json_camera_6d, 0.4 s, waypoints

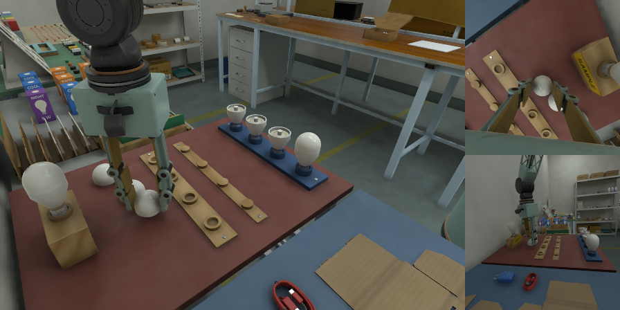R -171 84 557, -1 82 57, -100 -3 3, 55. Base. Camera 436, 0 -82 -57
{"arm": {"position": [-0.171, 0.084, 0.557], "rotation": [-0.038, 0.570, -0.820, -0.999, -0.030, 0.026], "gripper": 0.055}, "base": [0.000, 0.000, 0.000]}

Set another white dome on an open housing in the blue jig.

{"arm": {"position": [-0.097, 0.025, 0.580], "rotation": [-0.038, 0.570, -0.821, -0.999, -0.029, 0.027], "gripper": 0.053}, "base": [0.000, 0.000, 0.000]}
